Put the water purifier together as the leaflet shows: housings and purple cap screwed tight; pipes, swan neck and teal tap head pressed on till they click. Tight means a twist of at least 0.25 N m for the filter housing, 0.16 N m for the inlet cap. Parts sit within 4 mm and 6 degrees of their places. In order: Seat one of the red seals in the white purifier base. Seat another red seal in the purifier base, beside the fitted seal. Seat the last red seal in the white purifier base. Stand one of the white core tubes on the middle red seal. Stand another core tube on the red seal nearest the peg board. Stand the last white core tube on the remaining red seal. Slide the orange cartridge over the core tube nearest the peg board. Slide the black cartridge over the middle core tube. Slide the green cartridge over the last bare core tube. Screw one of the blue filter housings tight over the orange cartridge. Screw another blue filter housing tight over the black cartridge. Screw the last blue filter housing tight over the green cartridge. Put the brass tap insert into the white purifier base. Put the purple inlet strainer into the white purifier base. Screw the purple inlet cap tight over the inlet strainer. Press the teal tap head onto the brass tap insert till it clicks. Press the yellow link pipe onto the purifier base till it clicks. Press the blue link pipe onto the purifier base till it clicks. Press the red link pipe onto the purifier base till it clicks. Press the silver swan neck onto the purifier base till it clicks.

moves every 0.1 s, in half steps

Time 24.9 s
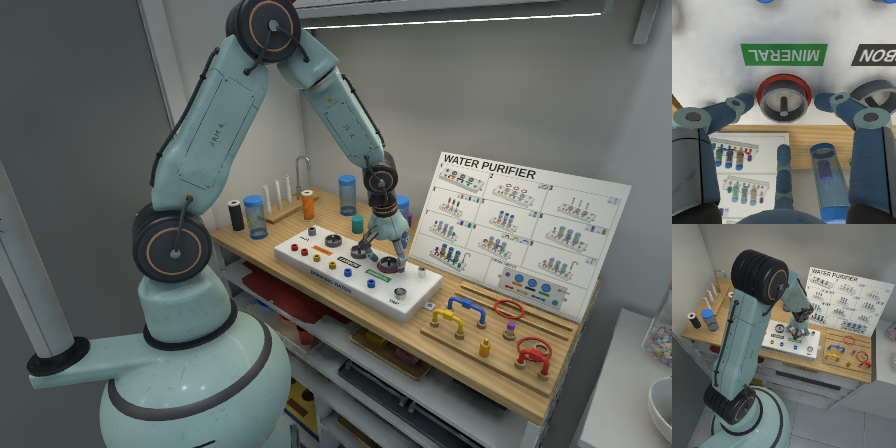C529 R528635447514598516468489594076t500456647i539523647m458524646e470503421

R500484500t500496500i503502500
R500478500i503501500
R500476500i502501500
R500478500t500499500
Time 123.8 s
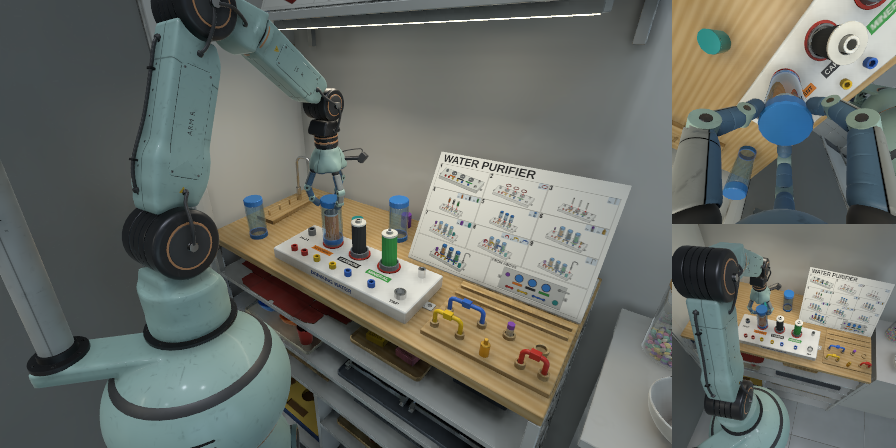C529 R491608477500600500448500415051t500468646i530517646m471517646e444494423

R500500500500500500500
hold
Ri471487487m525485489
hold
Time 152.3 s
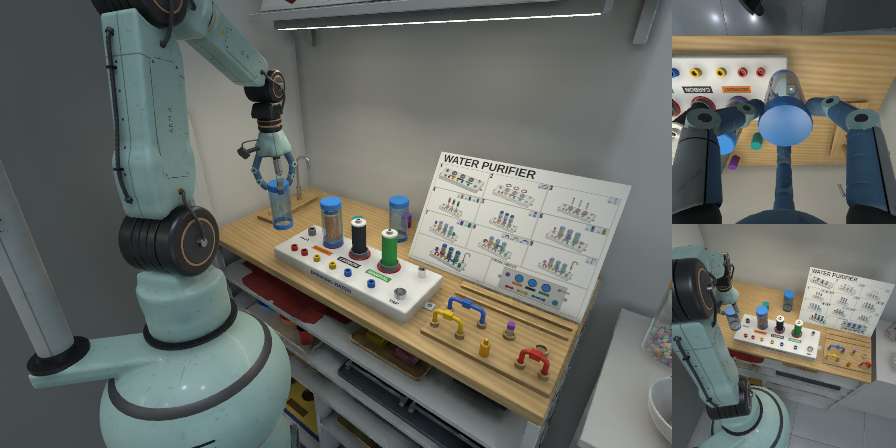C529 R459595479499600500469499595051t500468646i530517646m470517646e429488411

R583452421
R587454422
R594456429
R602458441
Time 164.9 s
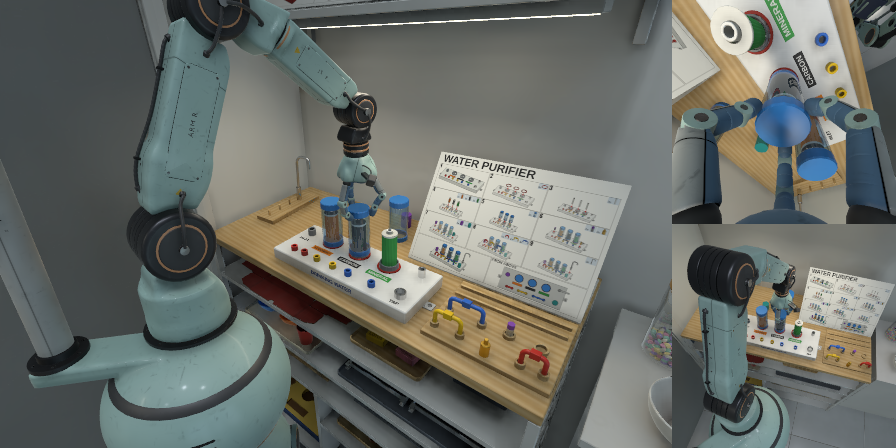C529 R508608461500600500405500532051t500466645i528516646m471518646e450494420

R498500498502608500500t500520493
R498500498502608500500
R498498498500610502500
R498500498500608502500
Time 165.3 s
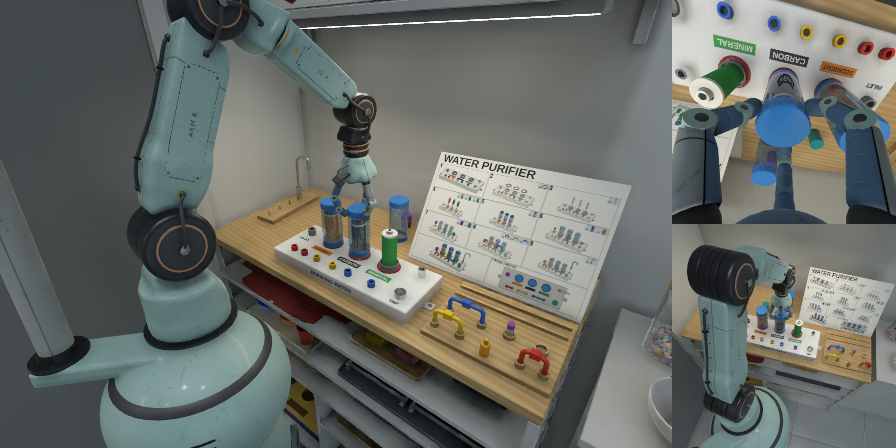C529 R508608461500600500459500591051t500466646i528516646m471518646e450494420

R498500498500608500500
R498498498500608500500
R498500498502608500500
R496500497502608500500
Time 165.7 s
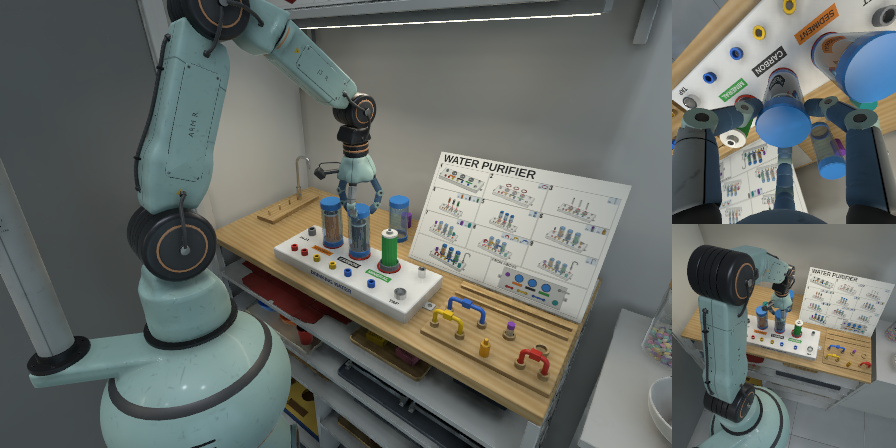C529 R508609461500600500540500592051t500467645i528516646m471518646e450494420

R496500497502610502500
R496500497502608502500
R496500497500608500500
R496500499500608500500
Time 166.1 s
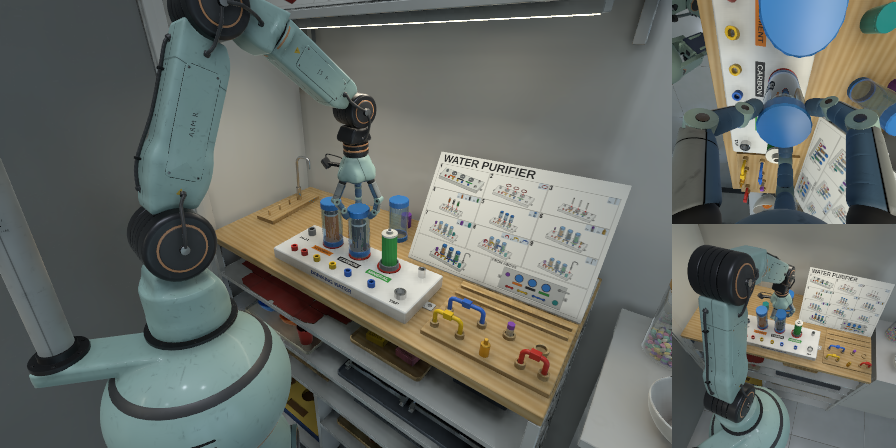C529 R508609461500600500595500532051t500467645i528517646m471519646e450494420

R496500499502610502500
R496500499502608502500
R496500499500608500500
R496500499500608500500i473486488m526481487
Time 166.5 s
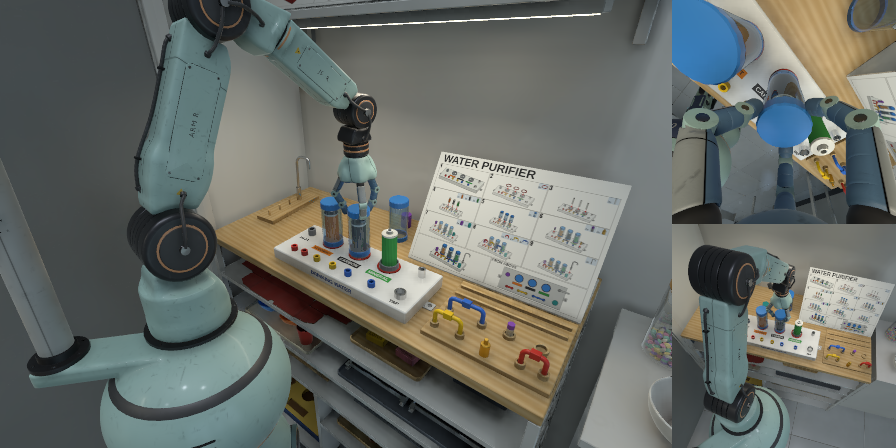C529 R508609461500600499588500453051t500467645i529517646m472519646e451494420

R496500499502608500500
R498500500502610500500
R498500500500610502500
R498500500500608502500
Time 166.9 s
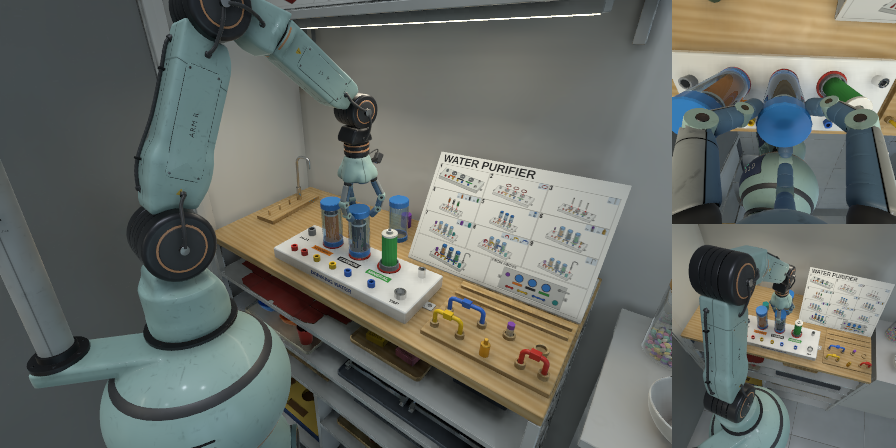C529 R508609461499600499524499403051t500467645i529516646m472519646e451495420

R498500500502610500500
R496500499502608500500
R498500500500606500500
R498500502500588500500
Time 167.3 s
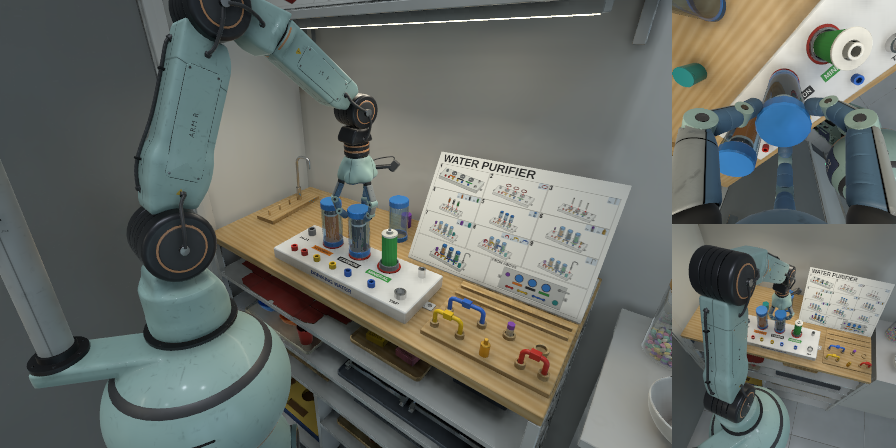C529 R508609461500600499447499415051t500466646i529516646m472518646e451495420

R498500502500566500500
R498500502500536500500i473488487m525482487
hold
hold
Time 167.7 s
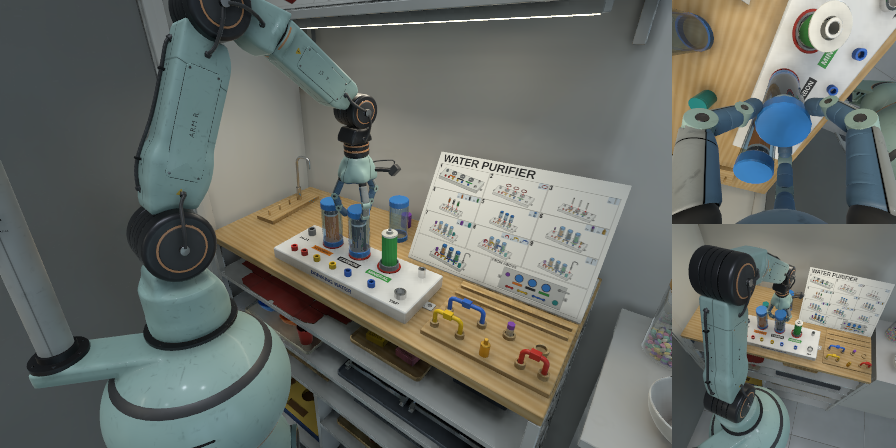C529 R508609461500600499429499430051t500466646i528516646m472518646e451495420

R500500500500500500500
hold
hold
hold
R498500502500496500500t500517494i477489490m522485490
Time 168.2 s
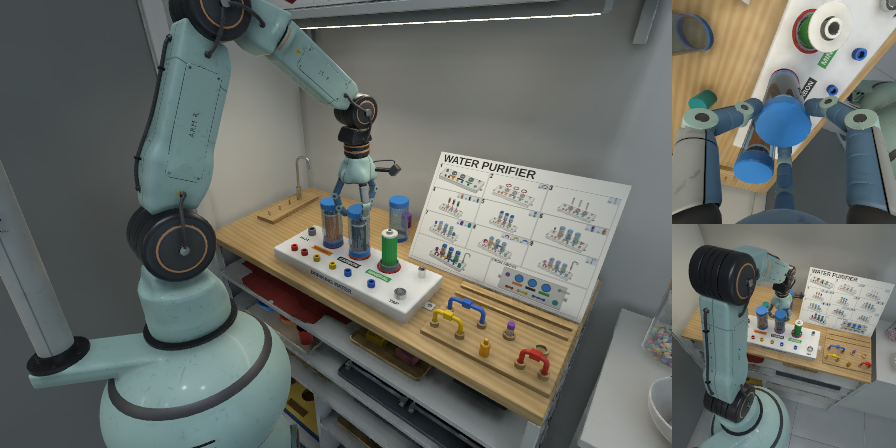C529 R508609461500600499429499430051t500466646i528516646m471518646e451495420

R498498502500492500500t500507498i490495497m510493497
R498498502500480500500t500499500i501500500m500501500
R498500502500462500500t500498500i502501500m498502500
R498500502500430500500t500496500i504502500m496502500
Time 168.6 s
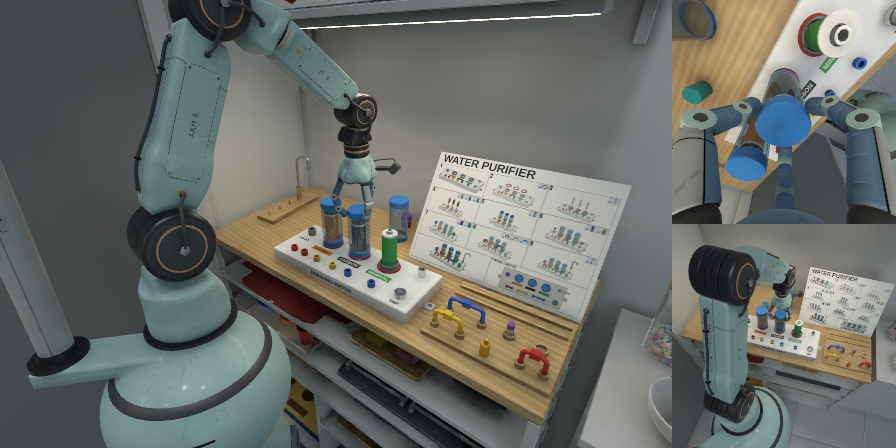C529 R508609461500600500441499419055t500464646i530517646m470519646e451495420

R498500502500402500500t500494500i506504500m494503500
R500500502500390500500t500494500i507504500
R500500502500390500500t500497500i505503500m496501500
R500500500500388498500i502501500
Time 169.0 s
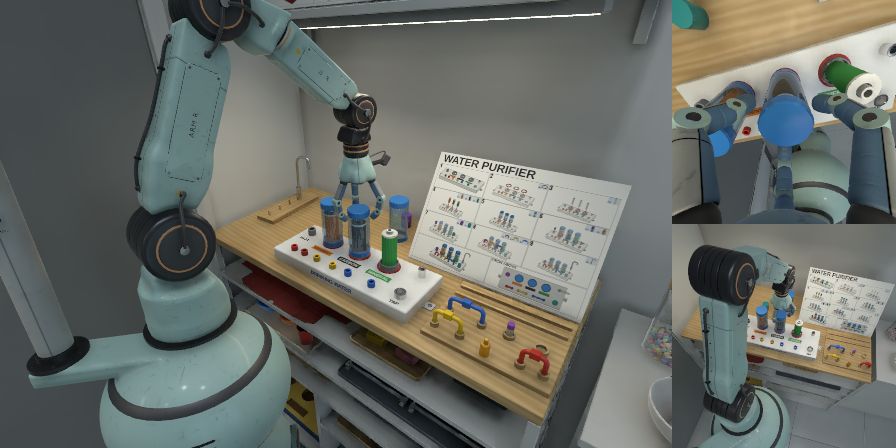C529 R508609461499600499516500401068t500458646i537521646m465521646e451495420

R498500498500388498500t500500501
R498500500500390500500
R500500500500390500500
R500500500500390500500
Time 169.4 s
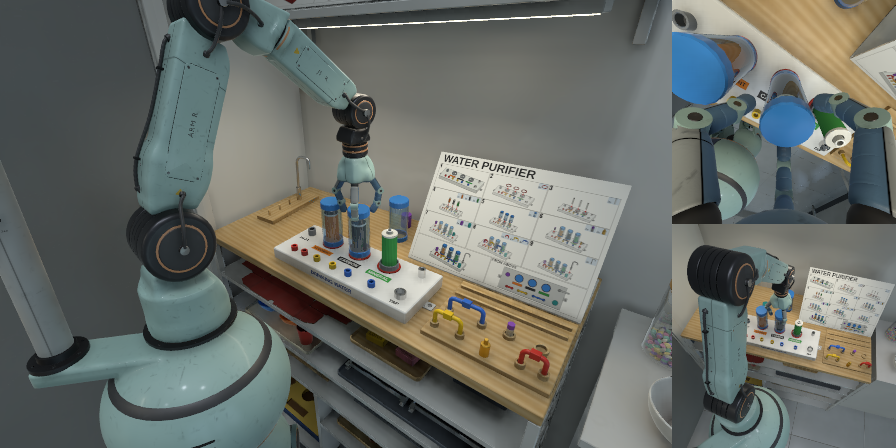C529 R508609461500600500585500447069t500458647i537521646m464521646e450494420

R500500498498388500500
R500500498498390500500
R500500500500390500500
R500500500500388500500
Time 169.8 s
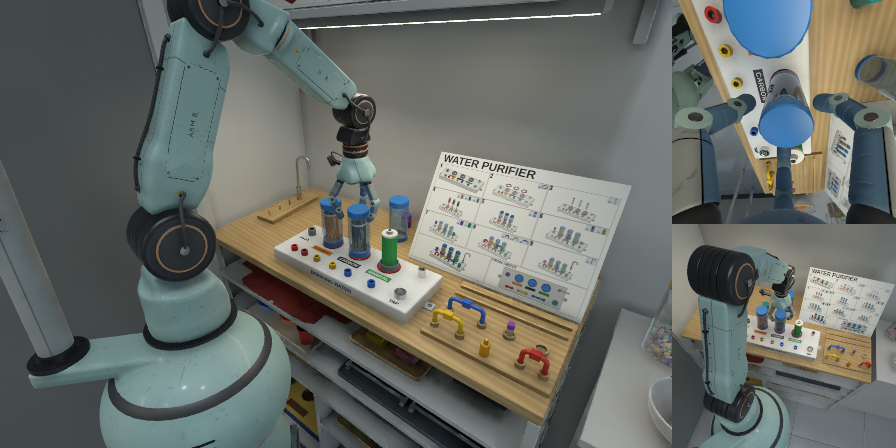C529 R508609461500600500596500528068t500458647i537521646m464521646e450494420

R500500498500388500500
R500500498500388500500
R500500500500388500500
R500500500498390498500
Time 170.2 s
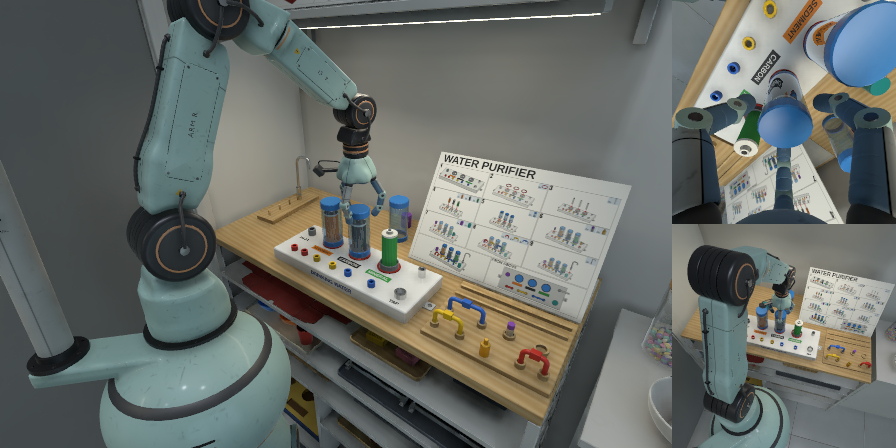C529 R508609460499600500543500591068t500458647i537521646m464521646e450494420

R500500500498388498500
R500500500500390500500
R502500500500390500500
R502500500498390500500
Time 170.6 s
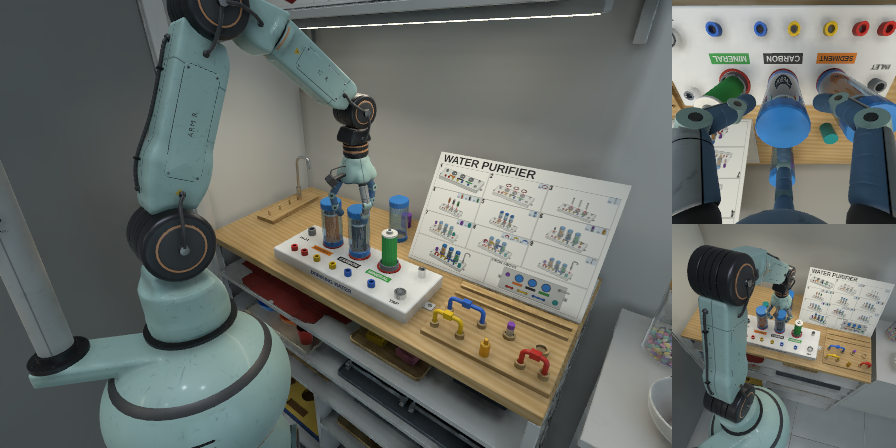C529 R508609460500600500460500591068t500458647i537521646m464521646e450494420

R502500500498390500500
R500500500500388500500
R500500500500386500500
R500500500500388498500
